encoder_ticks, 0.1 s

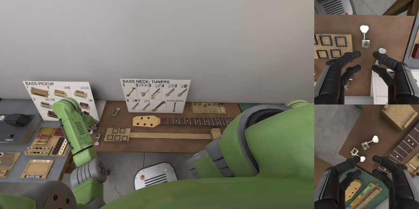R joints 80 -7 67 50 125 142 25, 160 -634 133, 1 0 -100, 94 33 1, 25, tips 18 -21 146, 18 21 147, -18 21 147, -18 -21 147. L joints 15 -15 58 67 123 144 1, 465 297 96, 0 0 -100, 31 95 0, 26, tips 18 21 147, 18 -21 147, -18 -21 147, -18 21 147. Torso joints 828. Base. Head -16 57. Camera 99 -21 781, 52 -15 -84, -28 -96 0
2959,1968,2813,2612,3470,3664,2334,25,18,-21,146,18,21,147,-18,21,147,-18,-21,147,2215,1879,2711,2814,3452,3683,2056,26,18,21,147,18,-21,147,-18,-21,147,-18,21,147,828,0,0,2048,1866,2697

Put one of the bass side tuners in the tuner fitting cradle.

2958,1969,2813,2612,3470,3664,2335,25,18,-21,147,18,21,147,-18,21,147,-18,-21,147,2222,1872,2673,2839,3482,3643,2079,26,18,21,146,18,-21,146,-18,-21,146,-18,21,146,828,0,0,2048,1866,2697
